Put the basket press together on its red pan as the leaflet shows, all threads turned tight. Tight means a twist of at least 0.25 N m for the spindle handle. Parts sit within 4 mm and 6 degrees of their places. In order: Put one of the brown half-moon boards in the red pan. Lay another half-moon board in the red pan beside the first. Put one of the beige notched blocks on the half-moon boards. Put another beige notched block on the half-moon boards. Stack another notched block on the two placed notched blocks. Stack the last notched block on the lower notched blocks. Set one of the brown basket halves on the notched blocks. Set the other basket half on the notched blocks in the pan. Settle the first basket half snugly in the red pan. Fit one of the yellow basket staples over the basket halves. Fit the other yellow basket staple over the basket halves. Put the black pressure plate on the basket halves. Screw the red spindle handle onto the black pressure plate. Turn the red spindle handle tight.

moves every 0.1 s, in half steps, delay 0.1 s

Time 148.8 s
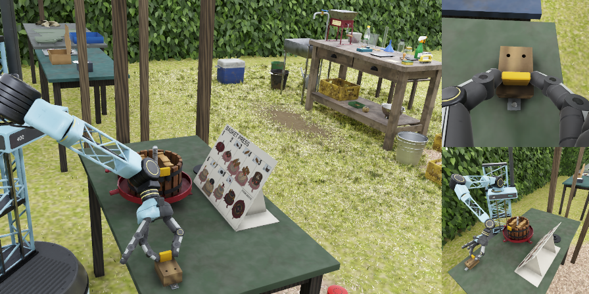C523 R466718529533564431410500457036t500470676i530624657m500529679r470624657e359602540

Rt500525490i500492506m500461482r500492506
R500492500t500525490i500492506m500460482r500492506
R500480500i500492506r500492506
R499458502i500492505r500492505
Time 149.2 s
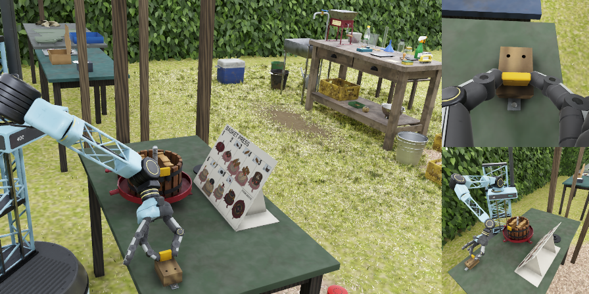C523 R466717529533564431410500457033t500472675i530615665m500528678r470614665e359602540

R499434502i500492505r500492505
R497414511i500492505r500492505e480438509
R493404529i500492505r500492505e479432514
R486408551i500492505r500492505e484432519
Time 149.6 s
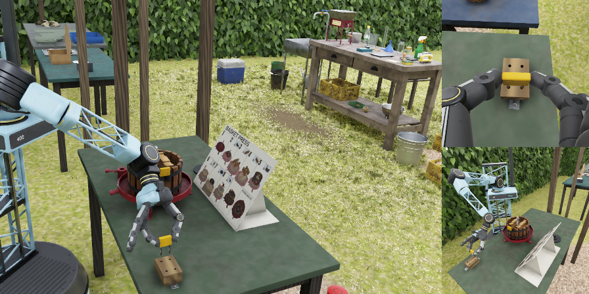C523 R466702530534564431410501457033t500472675i530605671m500528678r470605671e356592541

R482420573e494438524
R477438587e503448526
R475452597e511458528
R475460602e518464530
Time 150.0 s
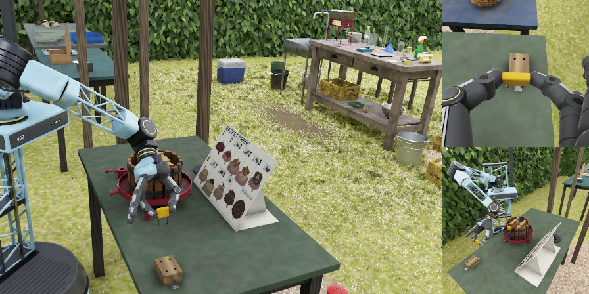C523 R462687546534564431410501456033t500472675i530599675m500528678r470598675e353579546

R473464604e521466532
R473464604e525470533
R475462603e528470536
R473464604e528472538
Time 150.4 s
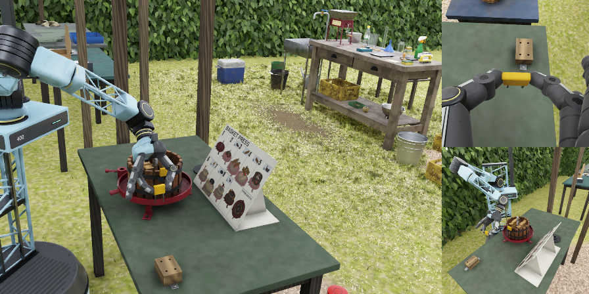C523 R456678568534564431410501456033t500472675i530599675m500528678r470598675e357571552

R473464604e529472542
R473464604e532474543
R475462603e534476545
R473462604e535478547
